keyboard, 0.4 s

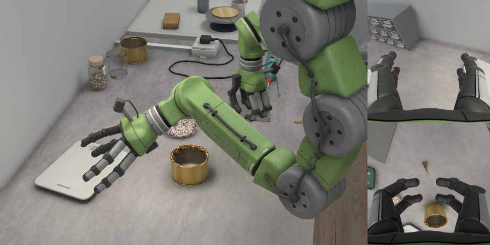R 161 841 1335, 1 100 0, 48 0 -88, 29, tips 18 -24 131, 18 21 131, -18 21 131, -18 -21 131. L -205 727 974, -84 50 -21, -18 11 98, 126, tips 18 74 147, 18 -74 147, -18 -74 147, -18 74 147. Camera 1711, -1 54 84, 100 2 0

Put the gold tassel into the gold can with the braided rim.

R> a3 f28 w5 q9 x3 thumb 0 2 -1 index 0 0 -1 middle 0 0 -1 ring 0 0 -1 L> a42 f4 s20 i2 q8 j12
